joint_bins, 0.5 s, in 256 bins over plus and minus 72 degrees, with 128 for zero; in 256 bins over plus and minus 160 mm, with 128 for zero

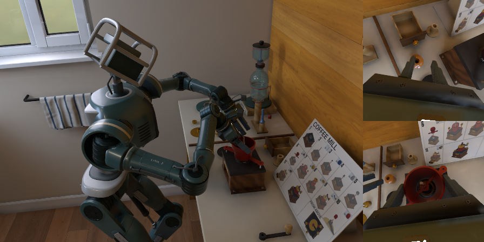R joints 78 14 -74 106 -136 90 66, 502 47 179, 62 20 -76, 31 -95 0, 96. L joints 53 67 -56 118 -120 60 29, 511 255 113, 59 -24 -77, -37 -93 1, 40. Torso joints 343. Base. Camera 485 -1078 933, -17 85 -50, 98 17 -6

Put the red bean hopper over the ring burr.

126 128 127 128 127 126 128 197 128 128 128 128 128 128 128 93 128 128 128 128
